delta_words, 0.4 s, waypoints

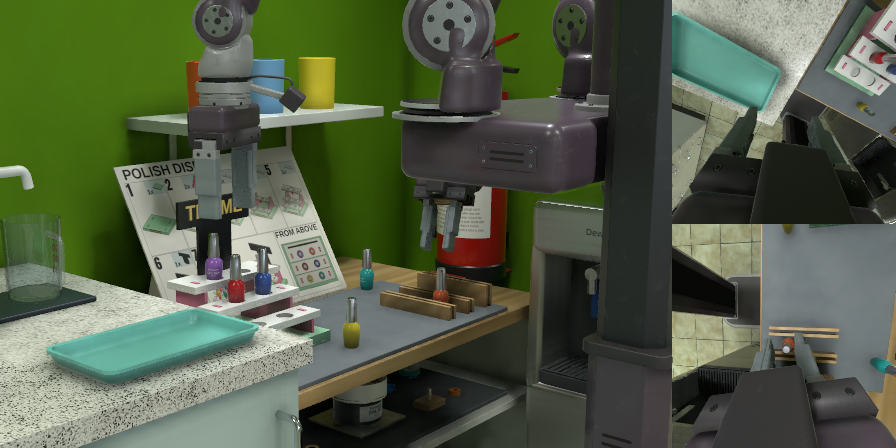R 173 361 1690, -16 91 -38, -87 5 49, 30. L -136 215 1245, 0 100 0, 41 0 91, 73. Base. Camera 493, 0 19 98, 100 0 0

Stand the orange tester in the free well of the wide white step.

R right 12 down 22 away 7 tipaway 1 ccw 3 tipleft 2 L right 0 tipaway 0 B500500500
